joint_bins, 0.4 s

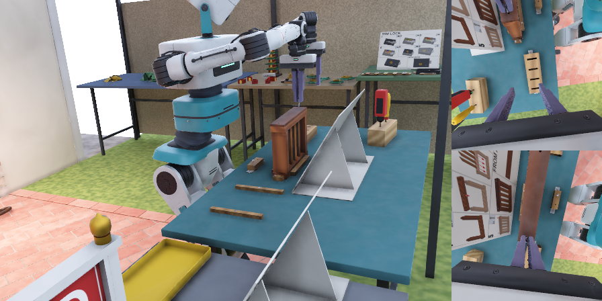R joints 102 -11 -86 76 -79 95 -5, 375 132 237, 0 0 -100, -100 -5 0, 8. L joints 123 77 -103 121 -73 103 -43, 346 348 263, 0 0 -100, -100 -4 0, 66. Torso joints 328. Base. Camera 942 -1405 577, -48 82 -31, 87 49 -8

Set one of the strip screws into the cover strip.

124 129 125 130 125 124 129 0 128 128 128 128 128 128 128 131 128 128 128 128
